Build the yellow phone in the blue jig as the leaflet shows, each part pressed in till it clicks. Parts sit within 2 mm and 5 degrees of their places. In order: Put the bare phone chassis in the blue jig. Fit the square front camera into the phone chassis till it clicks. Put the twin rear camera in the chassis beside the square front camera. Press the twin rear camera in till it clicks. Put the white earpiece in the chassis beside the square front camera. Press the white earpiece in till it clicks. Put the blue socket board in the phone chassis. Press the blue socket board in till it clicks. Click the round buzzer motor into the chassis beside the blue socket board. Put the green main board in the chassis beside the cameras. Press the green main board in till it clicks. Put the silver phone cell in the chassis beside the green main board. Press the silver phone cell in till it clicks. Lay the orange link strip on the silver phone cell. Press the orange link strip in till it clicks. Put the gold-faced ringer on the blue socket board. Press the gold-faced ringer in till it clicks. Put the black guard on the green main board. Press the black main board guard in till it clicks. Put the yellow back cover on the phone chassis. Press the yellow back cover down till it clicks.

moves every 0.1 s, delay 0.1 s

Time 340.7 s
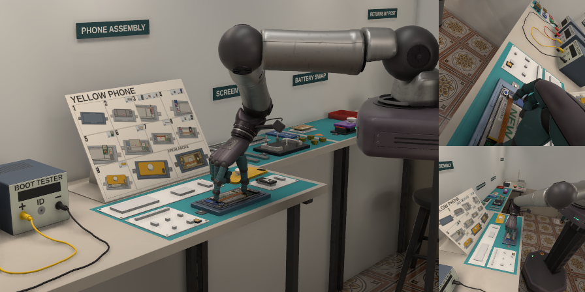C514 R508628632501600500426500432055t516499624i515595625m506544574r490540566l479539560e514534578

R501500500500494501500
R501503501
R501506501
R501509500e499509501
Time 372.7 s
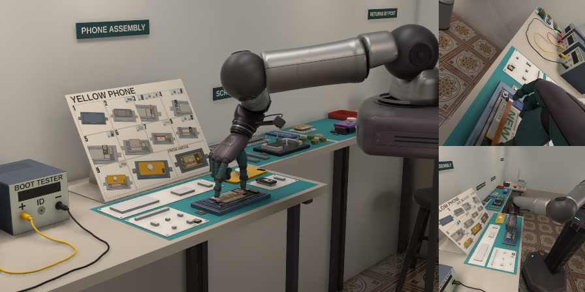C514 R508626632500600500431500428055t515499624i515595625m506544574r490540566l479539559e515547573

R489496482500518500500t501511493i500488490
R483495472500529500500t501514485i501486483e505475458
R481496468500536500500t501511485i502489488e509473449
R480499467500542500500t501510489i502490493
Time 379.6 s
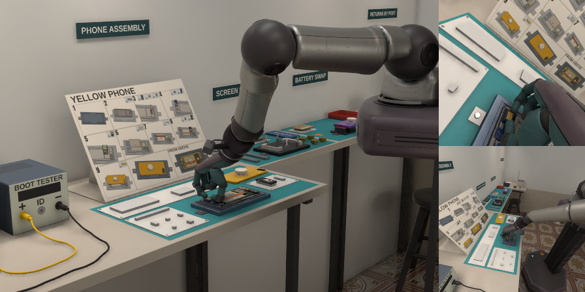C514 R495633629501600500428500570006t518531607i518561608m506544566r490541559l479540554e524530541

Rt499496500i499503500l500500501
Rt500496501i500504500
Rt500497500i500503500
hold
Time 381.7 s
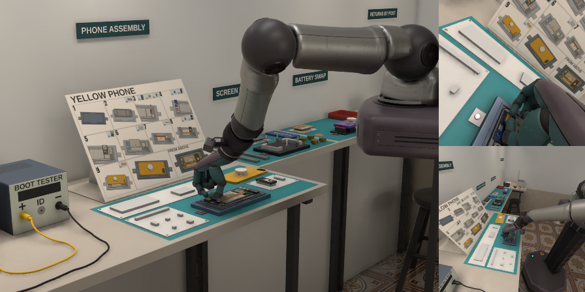C514 R495631628500600500427500568000t517536607i519553608m506543574r490540566l479539560e525529541

R501503501t500503500
R501504501t500504500i500499500
Rt500504500
Rt500500499
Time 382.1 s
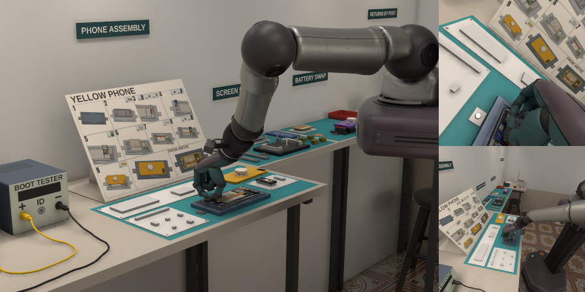C514 R495632628500600500426500567000t517539607i519552608m506543574r490540566l479539560e525530541

R502502500500501500500t501506496i501493496m500500498r500500498l500500499
R502502500500502500500t502512492i503488492m500500497r500500497l500500497
Rt503516490i504485490m500500497l501500497
Rm500500497r500500497
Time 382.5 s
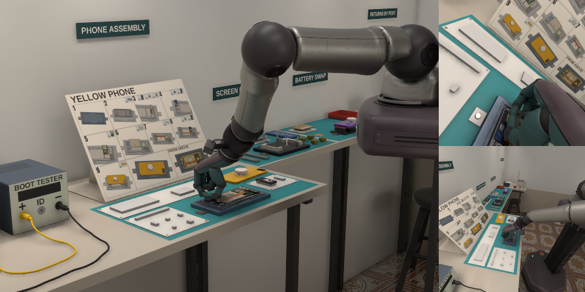C514 R495633628500600500427500568000t517540605i519550607m507543572r491540564l479539558e525531541

R501504500m500500497r500500497l501501498
R501506500t502516490i503486490m500500497l500500498
R501510500m500500497r499500497l500500498
R501513500m500500497l500500498
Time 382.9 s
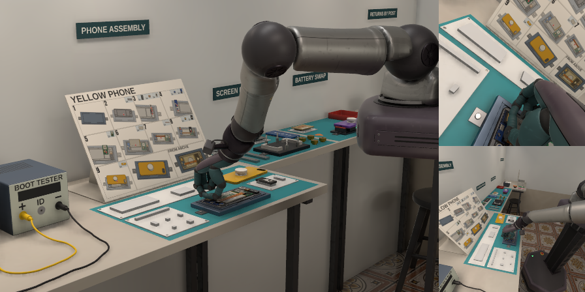C514 R495633628500600500427500569000t517540605i520550607m507543568r491540561l479540555e525531540

R501515500m500500497r500501497l500501498
R501516500m500500497l500501498
R501516500r500501498l500501498
Ri503486492m500501498
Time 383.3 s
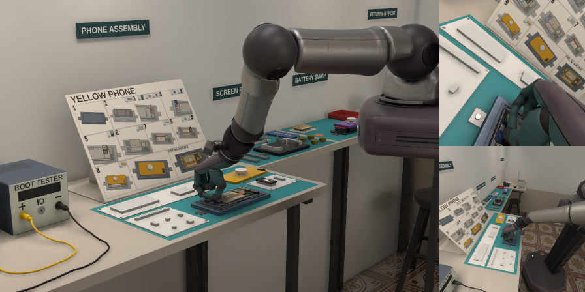C514 R495633629499600501428499569000t518539604i520550605m507543565r490541558l479541553e525532541

Rr499501499l500501499
Rm500501499l500501499
Rr500501499
Rr500501499
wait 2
R502507499t502515493i502489494m500500501l500500501
R502500499t501505498i500499499m500498503r500500503
R502495499t500494502i498510502m500499506r500498508l501499504
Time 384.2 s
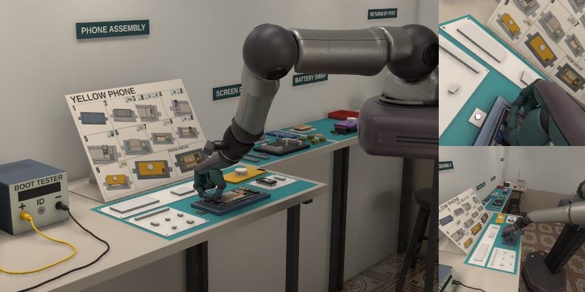C514 R495633629499600500428499569000t518539604i520550605m507545563r490542556l478542551e524532541

R502491499t500489503i498515502m499499509r500498508l501498505
R502488500r500499503
R502488500t500494501i499507501m500500505r500500502
R502492501r500500502l500500502
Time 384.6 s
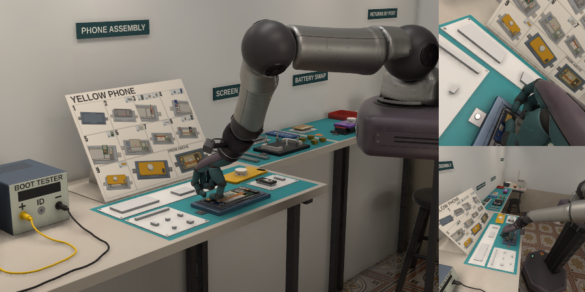C514 R495631628500600500427500569007t518531607i518563607m506543572r490540564l479540556e525529540

hold
Rr500500502l500500502
hold
hold
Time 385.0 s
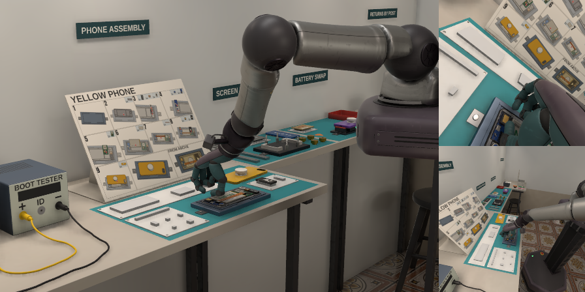C514 R495630628500600500427500569010t518529607i518565608m507543574r490540566l478540559e525527540

R507494507t499489500i499511500l501499501e497493507
R514489515t497482506i497518506e495493512
R525486528t497484506i498515506e491498519
R534487538t498491505
R542490546t499497502
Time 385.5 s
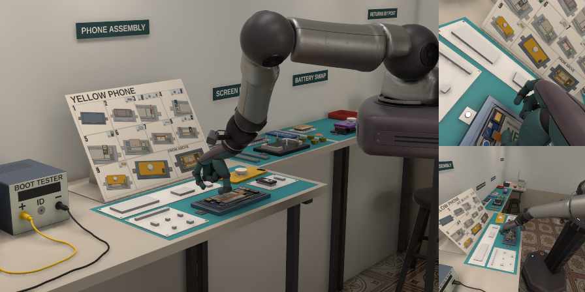C514 R498627632500600500427500569033t515514611i515581613m507543574r490540566l479539559e524526543

R546493551
R548496554
R549499555500501500500
R549502554
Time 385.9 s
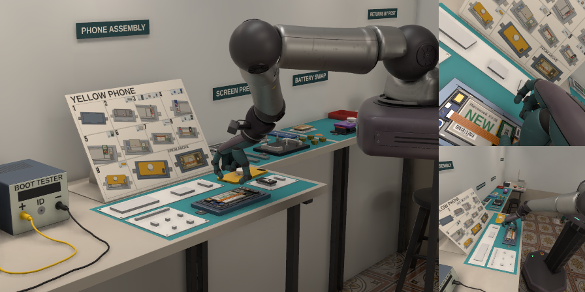C514 R511625647500600500427500569037t515511613i515582614m507543574r490540566l479539559e519531555

R548505553
R544508549
R539511543
R531515533
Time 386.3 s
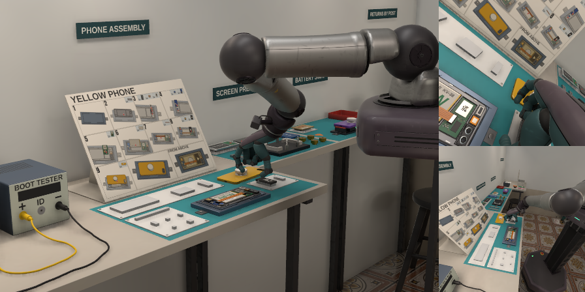C514 R525626663500600500428500569037t515511613i515582614m507543574r490540566l479539559e514539574

R522517523
R513513513
hold
hold
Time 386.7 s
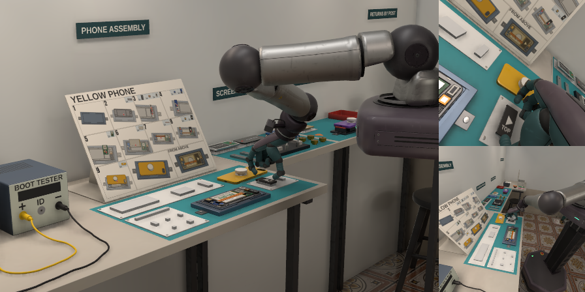C514 R533630672500600500428500569037t515511613i515582614m507543574r490540566l479539559e515545586

hold
hold
R501500500
hold
hold
R500500500
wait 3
R501505499
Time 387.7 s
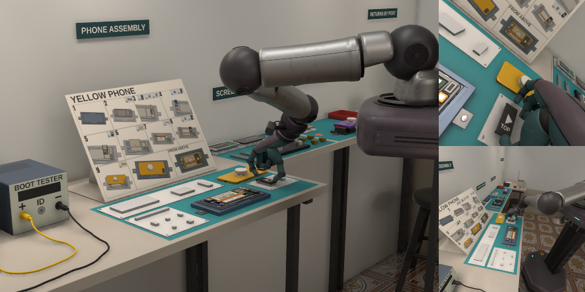C514 R533631673500600500428500569037t515511613i515582614m507543574r490540566l479539559e515546587

R501509499
R502512500
R501511500
R501507501
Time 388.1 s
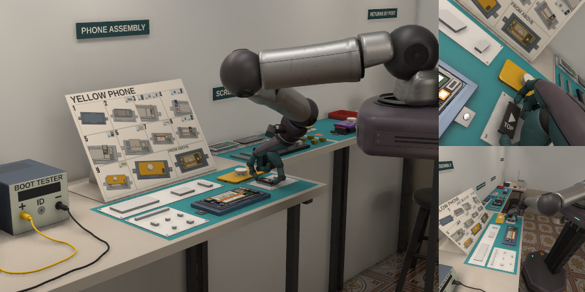C514 R534634673500600500428500569037t515511613i515582614m507543574r490540566l479539559e515547587

R501504500
hold
Rt501500500
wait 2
Rt501505494i500495494
hold
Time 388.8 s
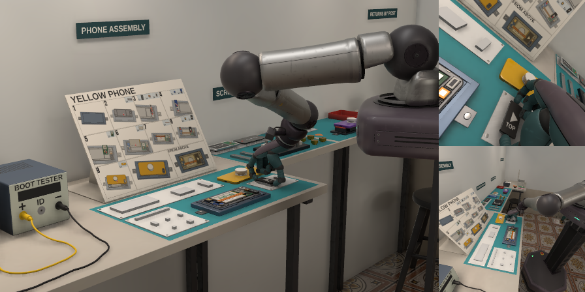C514 R533635673500600500428500569037t515511613i515582614m507543574r490540566l479539559e515548587

Rt501505495i501496495
Rt499500503i500499502r500500499
Rt499502503i500496502m500500497r500500497l500500498
hold
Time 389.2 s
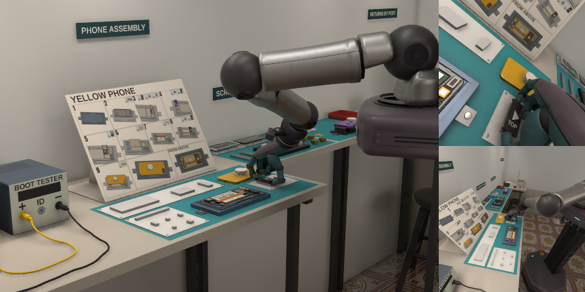C514 R534635673500600500428500569033t515514610i515580610m507543574r490540566l479539559e515549587

Rt501504499i501495499m500500497r500500497l501500497
Rm500500497r500500497
Rm500500497r500500497l501501498
Rt500504499i500497499m500500497r500500497l500500498
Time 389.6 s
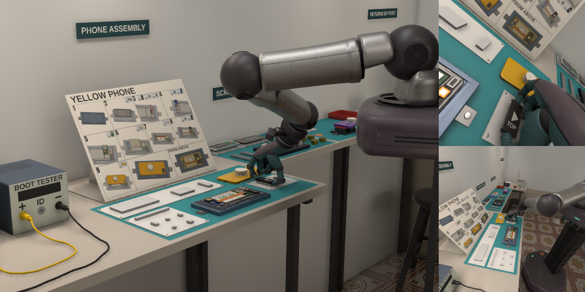C514 R534635673500600500428500569032t516514610i516579610m507543570r490540562l479539556e515549587

Rm500500497r500500497l500500498
hold
Rm500501498r500501498l500501498
R501499500
R501498500
R500494499m500501499r499501499l500501499
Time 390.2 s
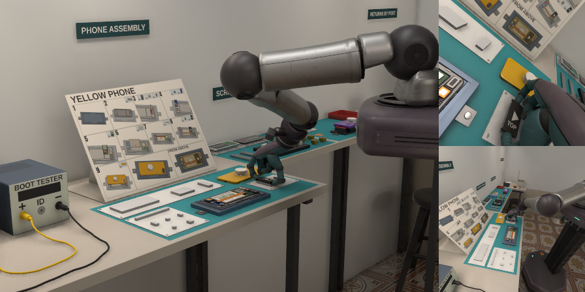C514 R534635673500600500428500569033t515514610i515579610m507544565r490541558l479540553e515549587

R498486496
R492479486e498484481
R484475473e498477465
R475476459e500472448
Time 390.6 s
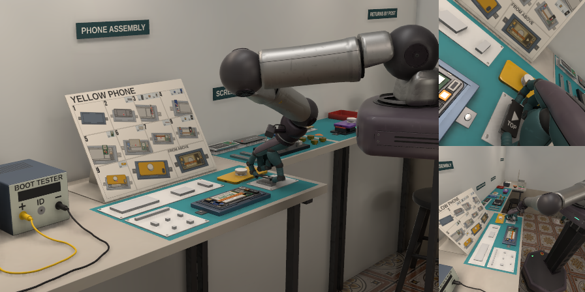C514 R533632672500600500428500569033t515514610i515579610m507545565r490542558l478541552e515546585

R469482448e504471437
R466490443e509474433
R468499444
R473507452
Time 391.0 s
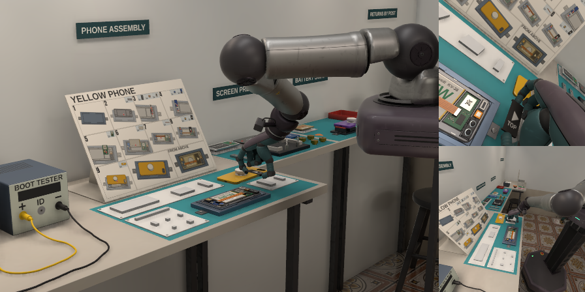C514 R524626658500600501428500569033t515514610i515579610m507545565r490542557l478541552e515538568

R480514465
R488515478499500500500
R494511489
hold
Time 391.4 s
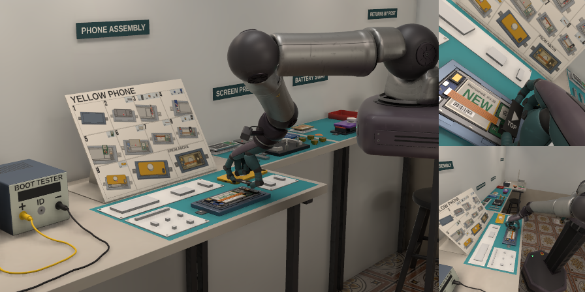C514 R517629644500600500428500569033t515514610i515579610m507545565r490542557l478541552e519535554

hold
hold
hold
R502502500502499498500
R502505500504499497500
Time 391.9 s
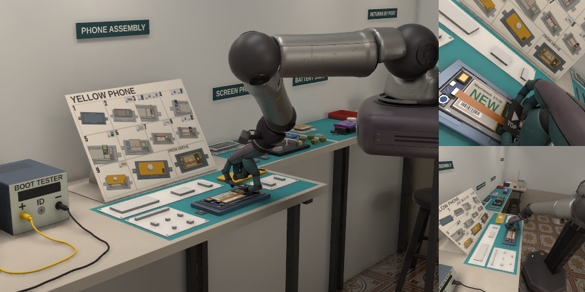C514 R516631643501600500428501569033t515514610i515579610m507545565r490542557l478541552e519536553

R502507500505499496500
R502507500504499497500
hold
R502503501
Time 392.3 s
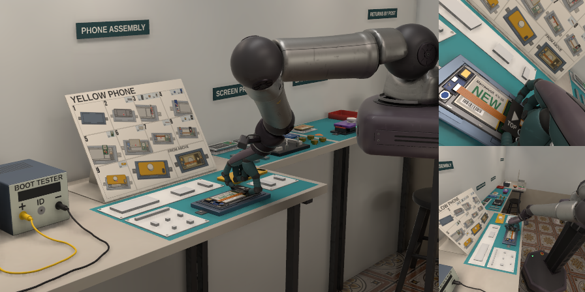C514 R516632643504600504427500568033t515514610i515579610m507545565r490542557l478541552e520538550

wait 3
R501500501t500502500i500498500
R501499501t500500501i500499500
R501498501t500499503i500502504
R501497500t499499503
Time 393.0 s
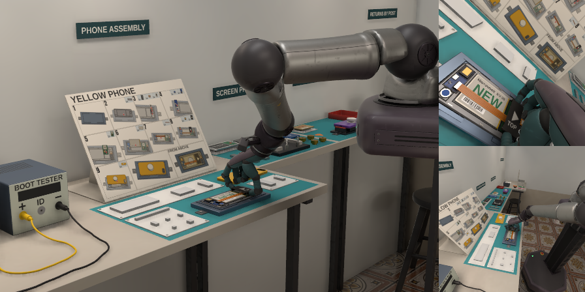C514 R516633643505600505427500568034t515514610i515579610m507545565r490542557l478541552e520539550

hold
Rt499499501
Rt500499501
Rt500499501i500502501
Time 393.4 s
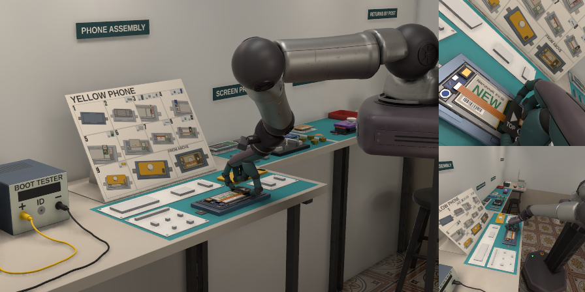C514 R516632643504600505427500568035t514512613i515580613m507545565r490542557l478541552e520538549

hold
R501501501
hold
Rt501499500i499502500
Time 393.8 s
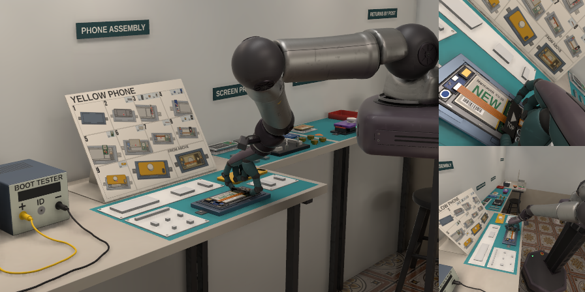C514 R516632643505600505427500568036t514512613i515581614m507545565r490542557l478541552e520538549

R502499501
R502494501
R503489500t502499500
R504483500t501500500m500499502r500500502l500500502
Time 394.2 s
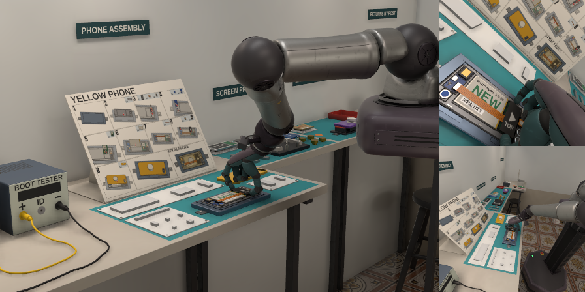C514 R516632643505600505427500568037t515512613i515582614m507545565r490542557l478541552e520538550

R504483500m500499505r501498503
Rt499500500m500499507r500499506l501498505
Rm500500506l501498504
Rm500500504r500500504l500500503
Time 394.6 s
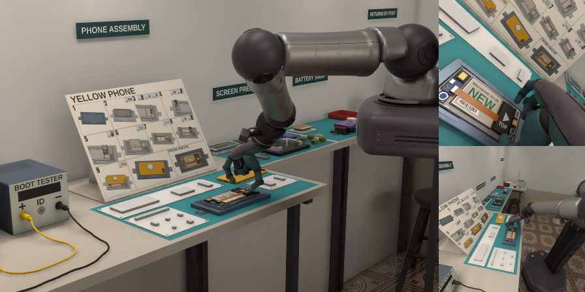C514 R517627643504600505427500568037t516511613i515583614m507544569r490540561l478540555e520534549

Rm500500503l500500502
Rr500500502l500500502
hold
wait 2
Rt512505502i501508502m499500505r500500501
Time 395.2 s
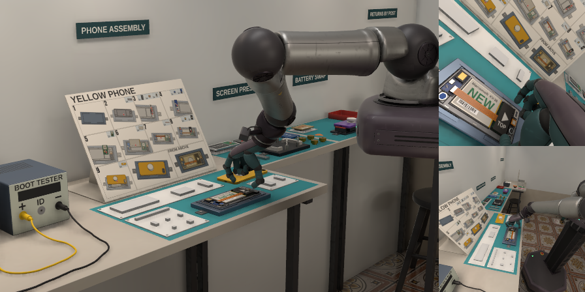C514 R517627643505600505427500568037t515511613i515583614m507544574r490540566l478539559e520534549

Rt539524500i503526502m498508528r500499513l501498504
Rt553545489i505542496m497548550r497522546l497506528
Rt543562472i507549482m498593533r493573549l488537544
Rt511566463i509533482m500594501r493603514l478573527
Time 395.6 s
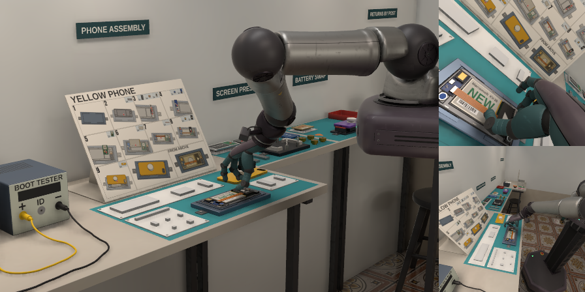C514 R517627643505600505427500568037t563542610i518618614m503569619r489547600l481541578e520534549

Rt487551469i507513490m502559480l482573500
Rt486528482i504505495m501520486l494539489
Rt491507498i499494507m500498501r500507494l501509494
Rt495489509i492466524m499462518r501482513l501497502
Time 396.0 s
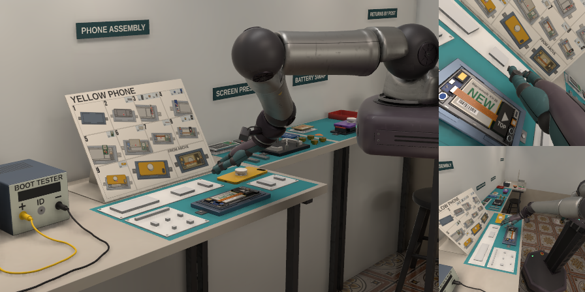C514 R517627643505600505427500568028t562602574i526642599m504648608r483642600l458614594e520534549

Rt489473514i491433529m500415504r503435519l506470511
Rt478461509i495420517m502408468r506405487l514434495
Rt467455496i498445503m502440450r506423453l516432467
Rt475468494i501468495m502480463l508459457
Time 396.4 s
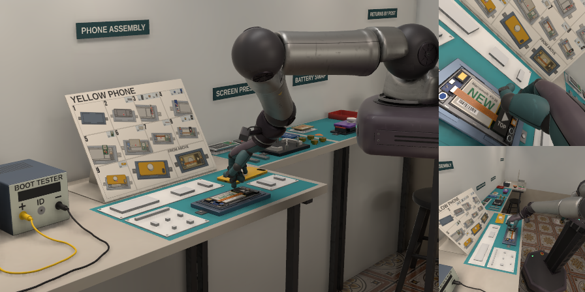C514 R517627643504600505427500568000t543571588i517571629m505551599r488557607l473562599e520534549

Rt484481496i501480496
Rt494495498i502482496m500500496r501499493l503500490
Rt497497498i502481495m500500498r500500496
R508500497i502479495l501500498
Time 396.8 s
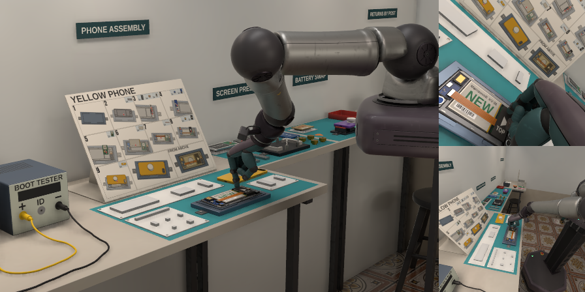C514 R516626644504600505427499568000t522546582i516564628m506544575r490540569l477538561e520534549

R511500495i503478494
Ri504476493
R511500496i504473492
Ri504469491
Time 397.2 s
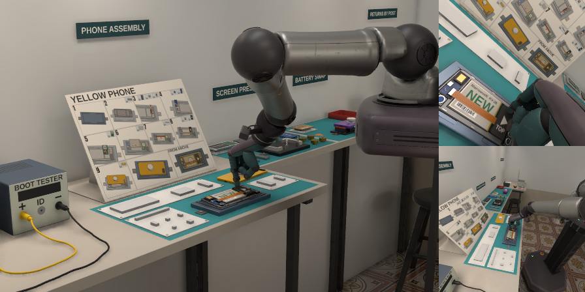C514 R517626644503600506427498568000t521544580i516566628m506543574r490540566l478538559e521534549

Ri505467490
Ri506466489
Ri506465488
Ri506463487
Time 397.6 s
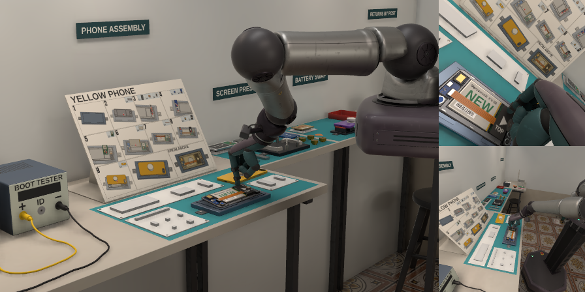C514 R517625644502600506427498568000t521544580i515565628m506543574r490540566l478538559e521534548

R508504497i507461486
R508505498i508461485
R508506498
R508506498i508462485
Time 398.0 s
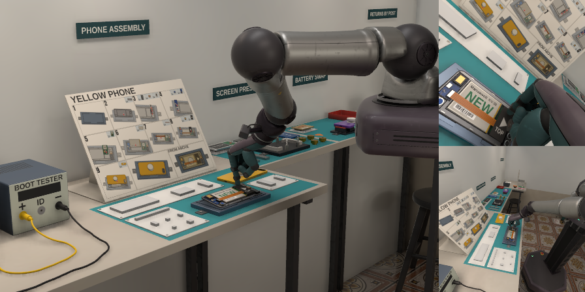C514 R516625644502600506427497568000t521544580i515562628m506543574r490540566l478538559e521534548

R507506498i508462484
R507505498
R507505498i508463484
R507505498i508463484
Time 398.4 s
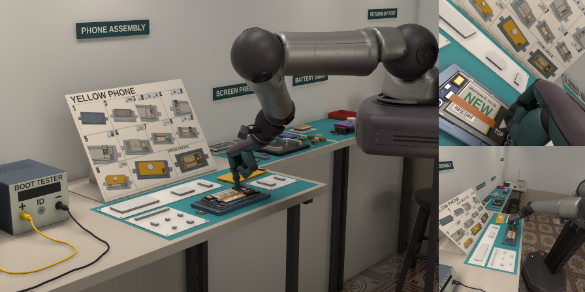C514 R515626645502600506427498568000t521544580i515560627m506543574r490540566l478538559e520534549

R506505498i508463483
R506505498
R506505498i508464483
R506505498i508464482
